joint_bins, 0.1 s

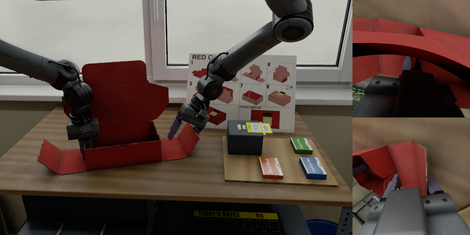R joints 26 44 -69 78 -45 -3 97, 349 -196 34, -3 50 -87, 6 -86 -50, 64. L joints 37 26 -88 80 -54 -40 133, 330 120 16, 0 0 -100, 7 -100 0, 7. Torso joints 660. Base. Camera -638 -26 561, 90 -15 -41, -16 -99 -1

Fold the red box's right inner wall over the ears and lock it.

128 126 128 129 128 126 129 174 128 128 128 128 128 128 128 0 128 128 128 128
